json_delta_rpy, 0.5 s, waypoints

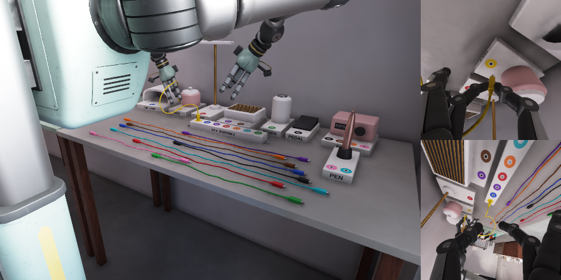R 628 -43 989, 0 63 -77, -90 -34 -28, 28, tips 0 -24 145, 23 103 129, 0 22 146, -23 103 129. L 730 295 880, 23 -34 -91, 86 51 3, 4, tips 0 13 143, 23 -78 145, 0 -9 146, -23 -84 143. Base. Camera -255 -529 1180, 77 50 -39, 54 -84 -1

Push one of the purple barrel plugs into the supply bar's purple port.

{"right": {"position": {"x": -30.5, "y": -128.0, "z": -43.8}, "rotation": {"roll": -14.9, "pitch": 4.3, "yaw": -7.8}, "thumb": {"thumb_x": 0.0, "thumb_y": -0.2, "thumb_z": -0.1}, "index": {"index_x": 0.0, "index_y": -0.8, "index_z": 0.7}, "middle": {"middle_x": 0.0, "middle_y": -0.7, "middle_z": 0.0}, "ring": {"ring_x": 0.0, "ring_y": 0.8, "ring_z": -0.4}}, "left": {"position": {"x": 1.1, "y": 0.8, "z": -18.7}, "rotation": {"roll": -0.9, "pitch": 4.0, "yaw": 9.2}, "grip": 0.00, "thumb": {"thumb_x": 0.0, "thumb_y": -37.8, "thumb_z": -27.4}, "index": {"index_x": 0.0, "index_y": 0.4, "index_z": 0.2}, "middle": {"middle_x": 0.0, "middle_y": 52.9, "middle_z": -51.7}, "ring": {"ring_x": 0.0, "ring_y": -4.5, "ring_z": -3.1}}, "base": {"forward": 0.1, "left": -0.1, "turn_left": 0.0}}
